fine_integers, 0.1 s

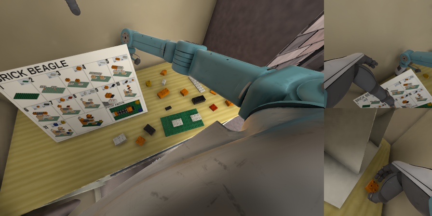R 669 -70 750, 0 0 -100, 27 96 0, 45, tips 15 16 124, 24 76 125, 6 76 125. L 542 -31 1128, 0 0 -100, -100 0 0, 96, tips 15 12 123, 21 -106 124, 4 -106 125. Base. Camera 177 -34 1217, 40 -25 -88, -53 -85 0
66869,-7013,75014,-4358,-31093,-41,4513,1510,1620,12437,2387,7634,12547,617,7632,12542,54214,-3053,112760,22216,-22207,4,9600,1520,1197,12310,2117,-10568,12423,410,-10622,12529,0,0,0

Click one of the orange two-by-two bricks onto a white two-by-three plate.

66889,-7037,74187,-4364,-31100,-32,3737,1510,2021,12437,2387,7136,12547,617,7135,12542,54215,-3050,112759,22214,-22208,5,9600,1520,1197,12310,2117,-10568,12423,410,-10622,12529,0,2,0
